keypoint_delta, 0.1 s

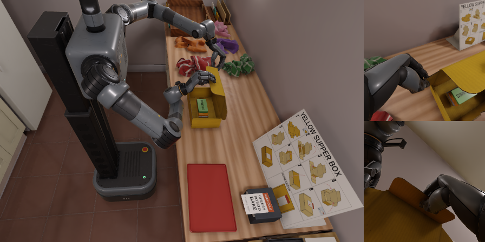R 193 681 824, 99 10 11, 10 -99 1, 0, tips 17 40 123, 24 53 124, 6 53 125, -13 54 121. L 234 732 972, -18 85 -49, -98 -19 2, 0, tips 16 -38 123, 24 -52 124, 6 -53 124, -13 -53 121. Base. Camera 1743, 5 78 62, 100 -6 0

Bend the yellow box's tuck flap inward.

R502534500503473500498473500t504526488i499486494m500489494r501494498 L501500500499498500499499500t504473487i499515493m500507496r500506498 B500500500
